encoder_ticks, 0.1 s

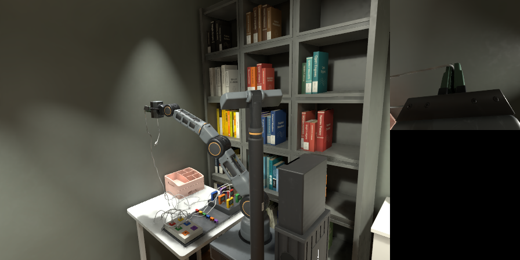R joints -14 28 36 0 25 -90, 692 156 662, 97 24 3, -3 -1 100, 3. Torso joints 400. Base. Camera -495 832 762, 74 -65 -18, -67 -74 -6
1889,2363,2457,2044,2328,1028,3,400,0,0,2048

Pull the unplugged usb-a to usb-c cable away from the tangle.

1881,2379,2440,2038,2362,1032,1,400,0,0,2048
